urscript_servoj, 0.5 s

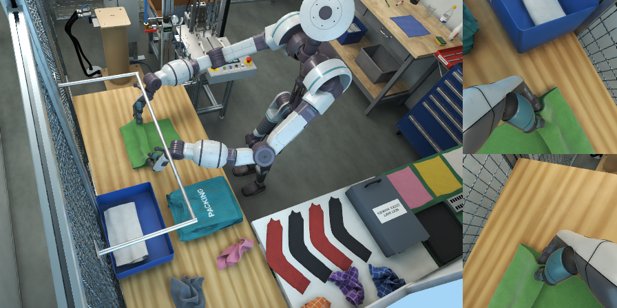R joints 50 25 -36 60 53 -62 104, 879 -194 61, 30 81 -50, 27 -58 -77, 0, tips 21 50 154, 29 67 155, 3 61 155. L joints 53 18 -45 60 49 -60 113, 881 59 52, 28 -82 -51, -29 -58 77, 0, tips 19 -47 154, 31 -63 155, 6 -63 155. Torso joints 568. Base. Camera 1124 1035 1669, -36 -44 -82, -90 38 19
servoj([0.8791, 0.4388, -0.6320, 1.0550, 0.9306, -1.0862, 1.8076]) # right
rq_move(255) # right
set_thumb([0.021, 0.050, 0.154]) # right
set_index([0.029, 0.067, 0.155]) # right
set_middle([0.003, 0.061, 0.155]) # right
servoj([0.9292, 0.3134, -0.7790, 1.0409, 0.8494, -1.0480, 1.9738]) # left
rq_move(255) # left
set_thumb([0.019, -0.047, 0.154]) # left
set_index([0.031, -0.063, 0.155]) # left
set_middle([0.006, -0.063, 0.155]) # left
set_torso([0.568])
set_base([0.000, 0.000, 0.0000])

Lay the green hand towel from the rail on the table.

servoj([0.8751, 0.4436, -0.6340, 1.0649, 0.9378, -1.1133, 1.8119]) # right
set_thumb([0.026, 0.086, 0.138]) # right
set_index([0.029, 0.044, 0.145]) # right
set_middle([0.006, 0.050, 0.149]) # right
servoj([0.9239, 0.3182, -0.7803, 1.0511, 0.8622, -1.0716, 1.9788]) # left
set_thumb([0.025, -0.084, 0.138]) # left
set_index([0.028, -0.038, 0.144]) # left
set_middle([0.007, -0.053, 0.149]) # left
